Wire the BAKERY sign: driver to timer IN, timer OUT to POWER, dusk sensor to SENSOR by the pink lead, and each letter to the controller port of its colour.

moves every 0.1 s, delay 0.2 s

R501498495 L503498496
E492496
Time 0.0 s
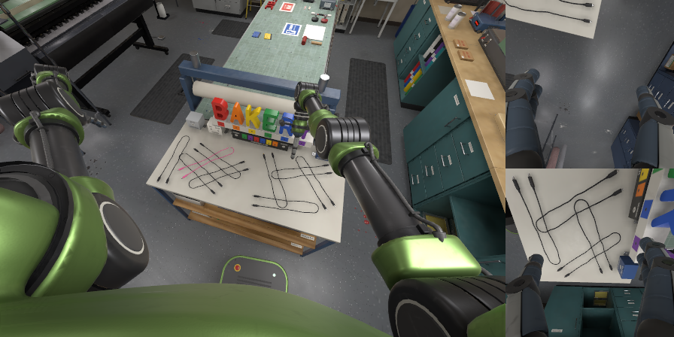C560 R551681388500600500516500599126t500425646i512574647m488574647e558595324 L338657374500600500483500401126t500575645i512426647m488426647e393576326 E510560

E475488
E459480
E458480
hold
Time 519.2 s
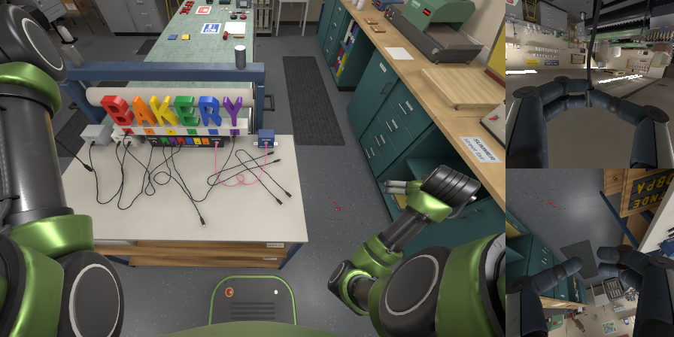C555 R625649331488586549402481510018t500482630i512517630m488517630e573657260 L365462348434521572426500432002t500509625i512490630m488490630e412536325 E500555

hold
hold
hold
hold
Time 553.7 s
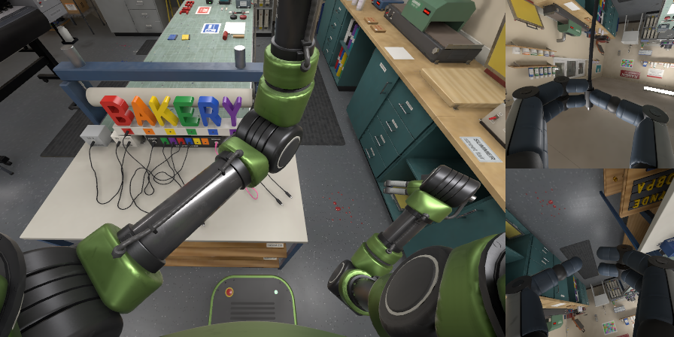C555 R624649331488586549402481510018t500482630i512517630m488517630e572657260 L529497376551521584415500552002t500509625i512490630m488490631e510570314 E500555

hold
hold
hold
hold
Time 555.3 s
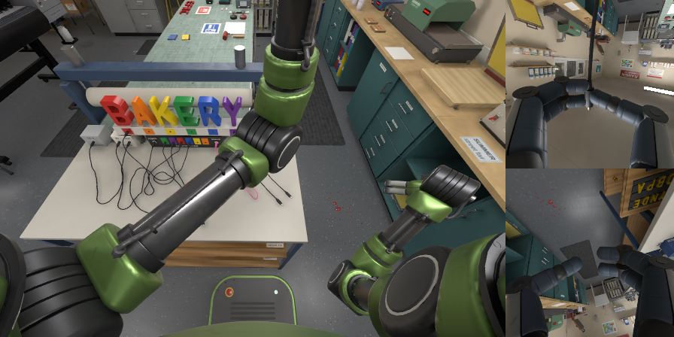C555 R624649331488586549402481510018t500482630i512517630m488517630e572657260 L529497376551521584415500552002t500509625i512490630m488490631e510570314 E500555

hold
L489499495502500500500
L479498491503500500500
L469498488505500500500
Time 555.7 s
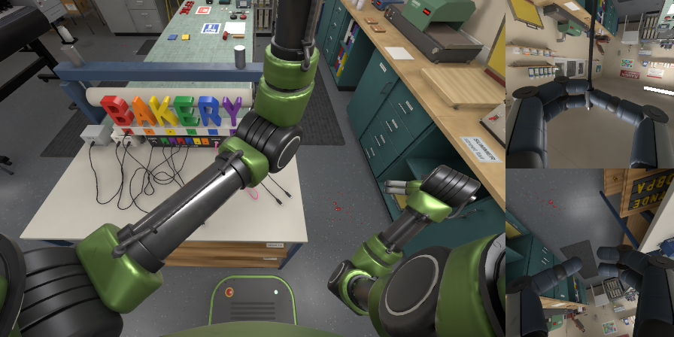C555 R624649331488586549402481510018t500482630i512517630m488517630e572657260 L529497376551521584415500552002t500509625i512490630m488490631e510570314 E500555

L464497486506500501500
L462497485507500501500
L461497484507500501500
L461497484507500501500
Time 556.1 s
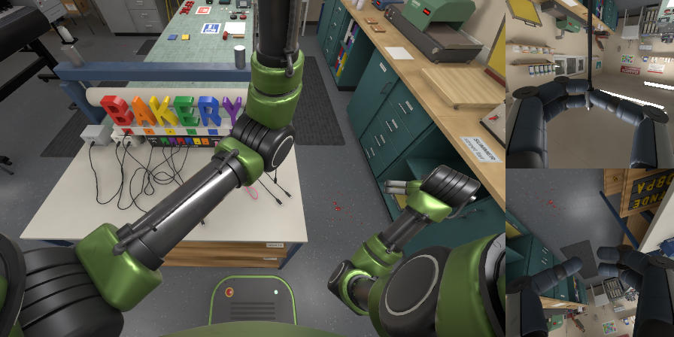C555 R624649331488586549402481510018t500482630i512517630m488517630e572657260 L520496373551517584415497552002t500509625i512490630m488490631e508572316 E500555

L461497484507500501500
L461497484506500501500
L461497484506500501500
L461497484506500501500
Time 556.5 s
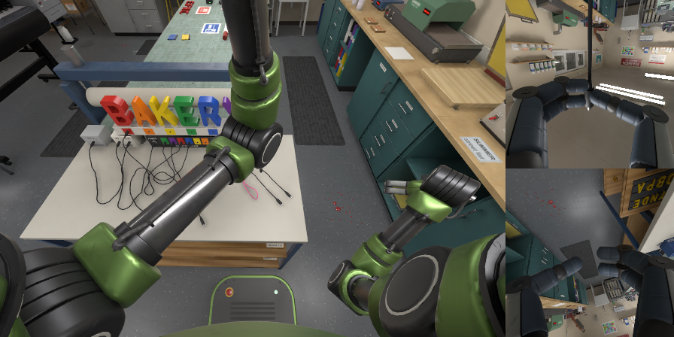C555 R624649331488586549402481510018t500482630i512517630m488517630e572657260 L509495369551511586415492551002t500509625i512490630m488490631e502575320 E500555

L461497485507500501500
L461497485507500501500
L461497485507500501500
L461497484507500501500
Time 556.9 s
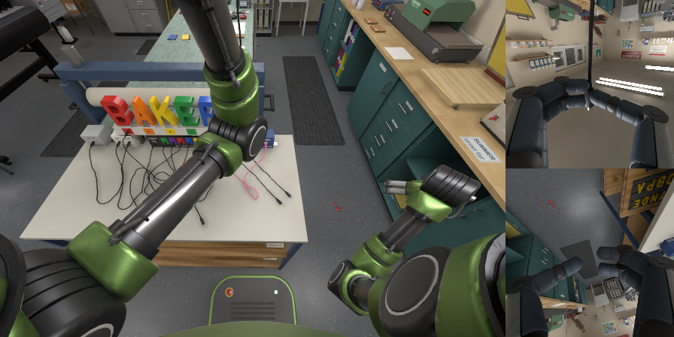C555 R624649331488586549402481510018t500482630i512517630m488517630e572657260 L497494364551506586415488551002t500509625i512490630m488490631e495576325 E500555

L461497484506500501500
L461498484506500501500
L460497484506500501500
L460498484507500501500
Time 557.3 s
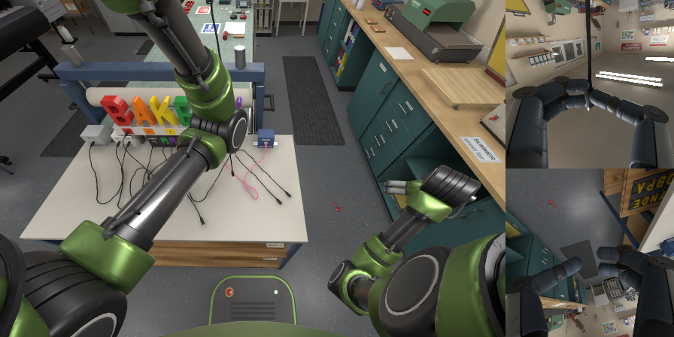C555 R624649331488586549402481510018t500482630i512517630m488517630e572657260 L485493360550500586415483550002t500509625i512490630m488490631e485577330 E500555

L460497485507500501500
L461498485507501501500
L461497485507501501500
L461497484507501501500
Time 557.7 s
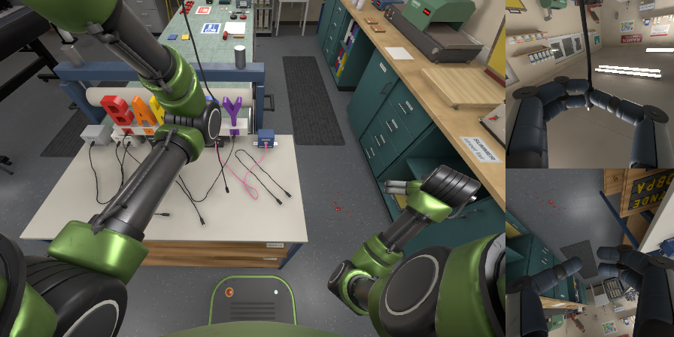C555 R624649331488586549402481510018t500482630i512517630m488517630e572657260 L473493355550494586415478548002t500509625i512490630m488490631e470576335 E500555

L462497484506500501500
L465498485506500501500
L470498487505500501500
L480499491
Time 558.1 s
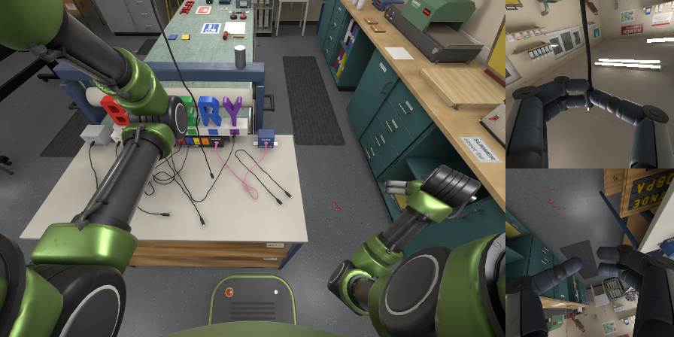C555 R624649331488586549402481510018t500482630i512517630m488517630e573657260 L461492351551489585416474547002t500509625i512490630m488490631e449577337 E500555

hold
hold
hold
hold
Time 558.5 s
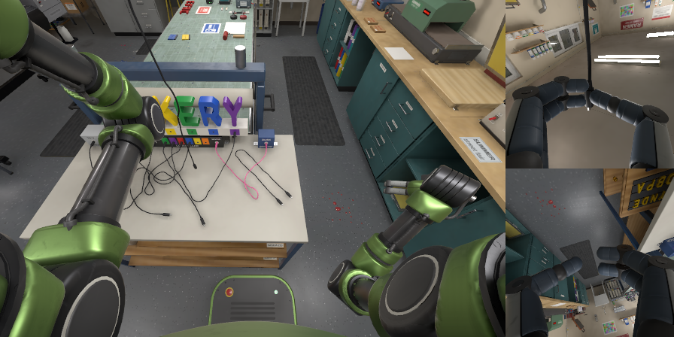C555 R625648331488586549402481510018t500482630i512517630m488517630e573657260 L455492348551486585416472546002t500509625i512490630m488490631e436578336 E500555

hold
L499499498
hold
hold
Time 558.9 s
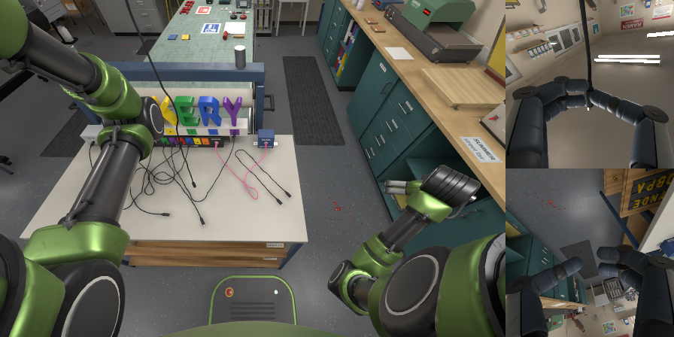C555 R624649331488586549402481510018t500482630i512517630m488517630e573657260 L455492348551486585416472546002t500509625i512490630m488490631e435578336 E500555

hold
hold
hold
hold
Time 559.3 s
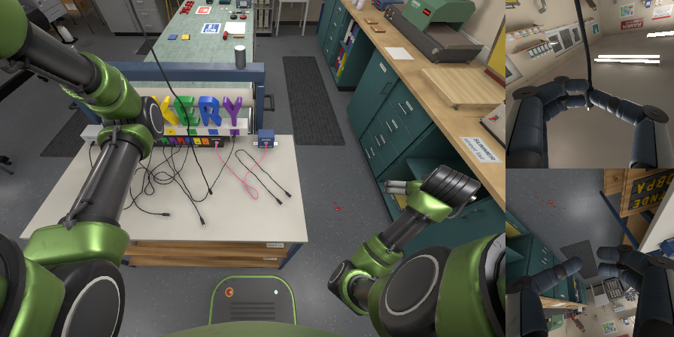C555 R624649331488586549402481510018t500482630i512517630m488517630e573657260 L455491348551486585416472546002t500509625i512490630m488490631e435578336 E500555

hold
hold
hold
hold
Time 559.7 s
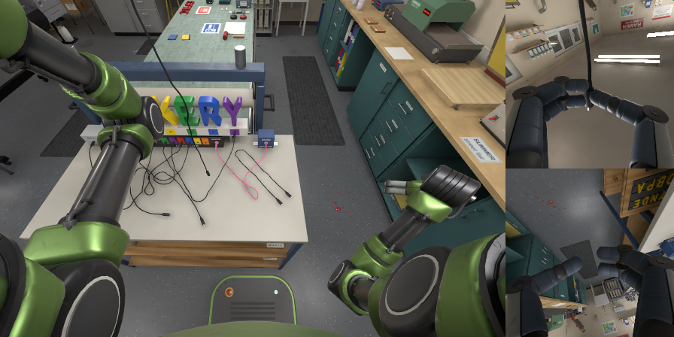C555 R624649331488586549402481510018t500482630i512517630m488517630e573657260 L455491348551486585416472546002t500509625i512490630m488490631e435578336 E500555

hold
hold
hold
L499501499496506501500
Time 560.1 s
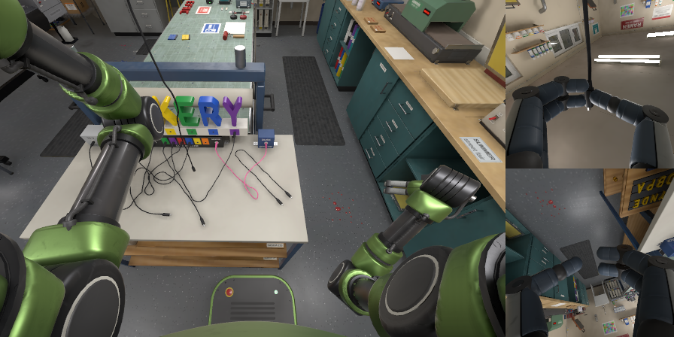C555 R624649331488586549402481510018t500482630i512517630m488517630e573657260 L455491348551486585416472546002t500509625i512490630m488490631e435578336 E500555

L498503500492511501500
L496504500487517501500
L495506500485520501500
L495507500483522501500
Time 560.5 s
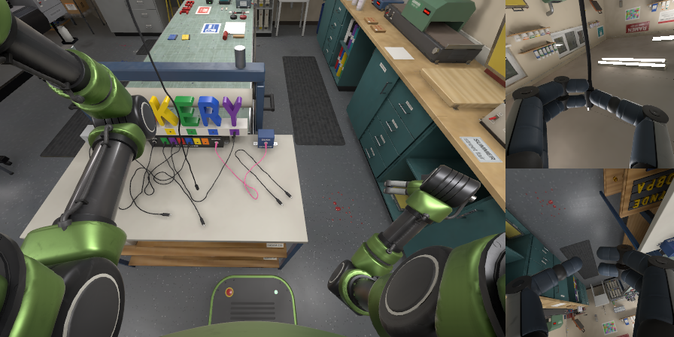C555 R624649331488586549402481510018t500482630i512517630m488517630e572657260 L455492349557490582419473553002t500509625i512490630m488490631e430577335 E500555

L496507500483522501500
L496506499483521501500
L493506497485519501500
L481505490490511500500
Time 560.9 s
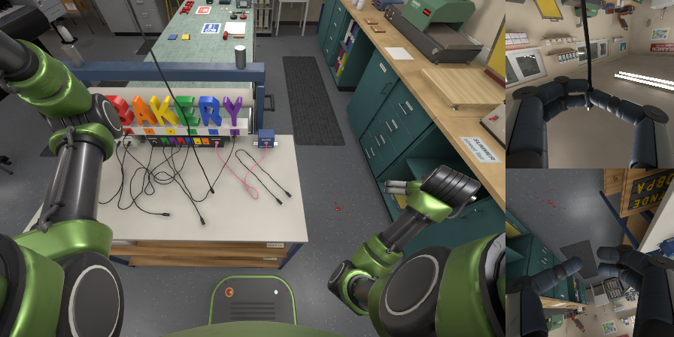C555 R625648331488586549402481510018t500482630i512517630m488517630e573657260 L455495349574504567434484573002t500509625i512490630m488490631e413574331 E500555

L467504482495501499500
L456503475499493499500
L452502472501489499500
L451502471501487500500
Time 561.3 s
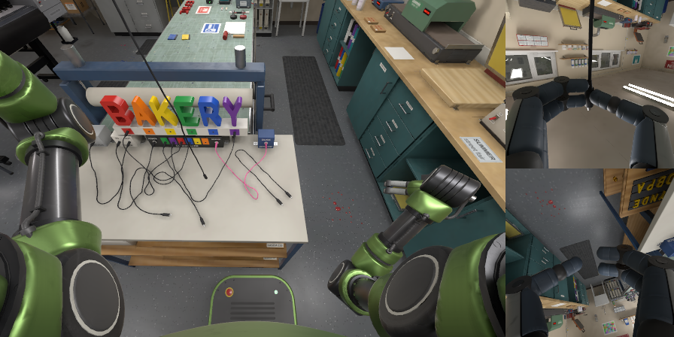C555 R624649331488586549402481510018t500482630i512517630m488517630e573657260 L449497346580511558442492581002t500509625i512490630m488490631e400572324 E500555

L452502472501487500500
L453502473500486500500
L454502474500486500500
L455502474500485500500
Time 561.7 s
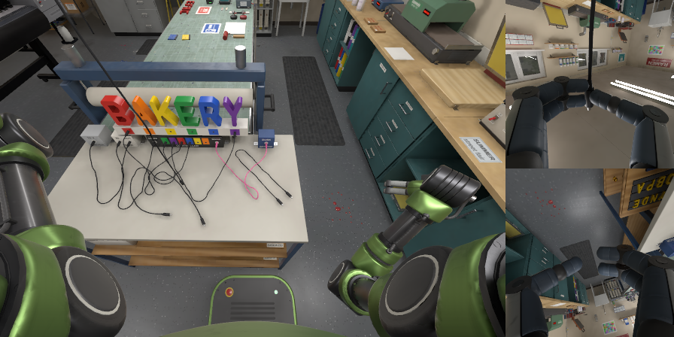C555 R625648331488586549402481510018t500482630i512517630m488517630e573657260 L433497338572510569431492572002t500509625i512490630m488490631e383572311 E500555

L456502474500485500500
L456502474500484501500
L457502474500484500500
L457502475500484500500
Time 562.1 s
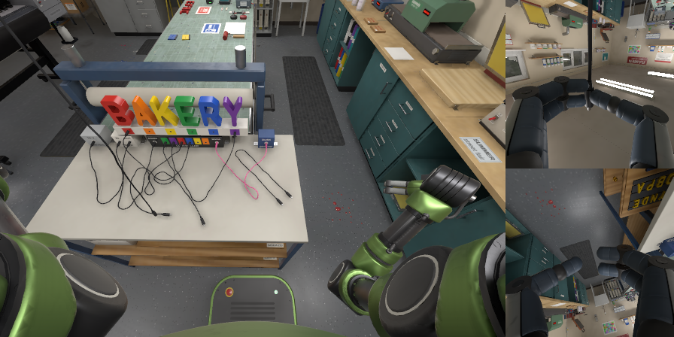C555 R625648331488586549402481510018t500482630i512517630m488517630e573657260 L418498330560510580421492560002t500509625i512490630m488490631e370572295 E500555

L458502475500485500500
L459502476500485500500
L459502477500485500500
L460503478500484500500
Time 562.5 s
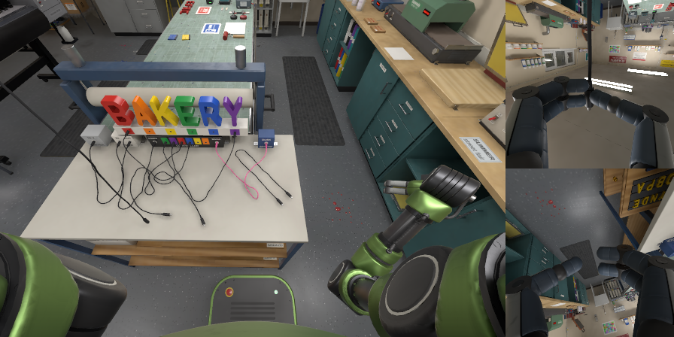C555 R625648331488586549402481510018t500482630i512517630m488517630e573657260 L404499323545510589411492546002t500509625i512490630m488490631e362573280 E500555

L459504480500485500500
L460507484500485501500
L460509488500486501500
L461512493499487500500
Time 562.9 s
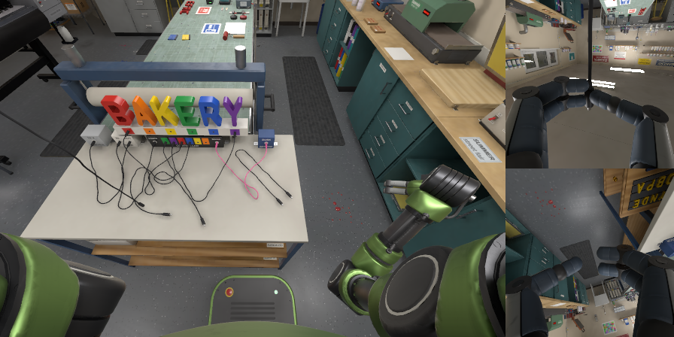C555 R625648332488586549402481510018t500482630i512517630m488517630e573657260 L391501317530510595405492531002t500509625i512490630m488490631e358574267 E500555

L461514497499489499500
R501500499 L462515500498490499500
L462514501497490498500
L462513502496490498500
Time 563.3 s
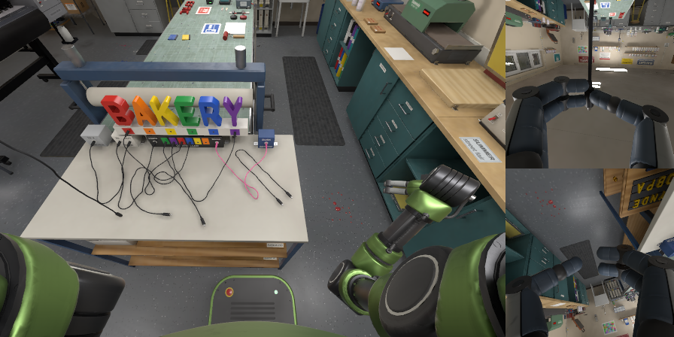C555 R625648332488586549402481510018t500482630i512517630m488517630e573657260 L379504315518511598402492519002t500509625i512490630m488490631e358580262 E500555

L461513502496490498500
L460514503495490497500
L459515503495491496500
L459517503495492496500
